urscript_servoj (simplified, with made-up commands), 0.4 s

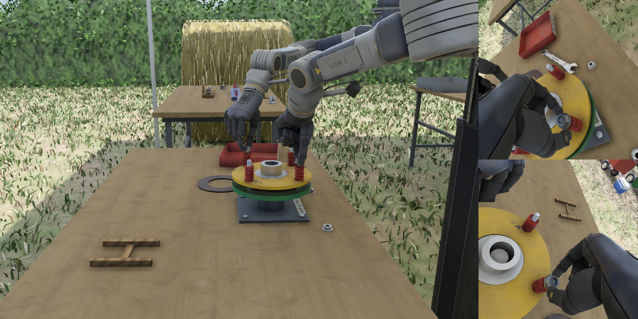R joints 40 77 -94 96 72 -51 7, 504 -56 157, 0 0 -100, 63 78 0, 5, tips 13 32 124, 16 60 125, 7 44 68, -10 41 61, -22 40 55. L joints 47 90 -107 109 104 -41 -33, 384 64 155, 0 1 -100, -9 100 1, 13, tips 14 -28 124, 15 -66 126, 6 -45 63, -11 -43 56, -22 -42 51. Torso joints 640. Base. Camera 552 992 424, -3 -96 -28, -100 3 -1
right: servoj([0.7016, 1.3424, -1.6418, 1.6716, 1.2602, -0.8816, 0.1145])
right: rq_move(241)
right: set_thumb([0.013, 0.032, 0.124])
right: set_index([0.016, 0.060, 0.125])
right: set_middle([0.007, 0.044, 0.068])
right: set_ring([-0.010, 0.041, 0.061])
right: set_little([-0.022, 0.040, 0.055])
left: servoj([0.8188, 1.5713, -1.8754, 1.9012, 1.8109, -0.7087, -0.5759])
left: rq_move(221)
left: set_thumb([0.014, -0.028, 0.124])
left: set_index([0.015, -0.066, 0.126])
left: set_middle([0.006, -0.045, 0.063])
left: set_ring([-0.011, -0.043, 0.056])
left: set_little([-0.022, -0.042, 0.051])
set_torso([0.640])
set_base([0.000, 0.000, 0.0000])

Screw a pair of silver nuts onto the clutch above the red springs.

right: servoj([0.6440, 1.3159, -1.6586, 1.7763, 0.8518, -1.0539, 0.8039])
right: rq_move(255)
right: set_thumb([0.018, 0.048, 0.119])
right: set_index([0.018, 0.046, 0.121])
right: set_middle([0.007, 0.044, 0.065])
right: set_ring([-0.010, 0.043, 0.058])
right: set_little([-0.022, 0.042, 0.052])
left: servoj([0.8466, 1.5700, -1.9205, 2.0789, 1.1592, -0.6519, 0.3816])
left: rq_move(220)
left: set_index([0.015, -0.067, 0.125])
left: set_ring([-0.011, -0.043, 0.055])
left: set_little([-0.022, -0.042, 0.052])
set_torso([0.642])
set_base([0.000, 0.000, 0.0002])
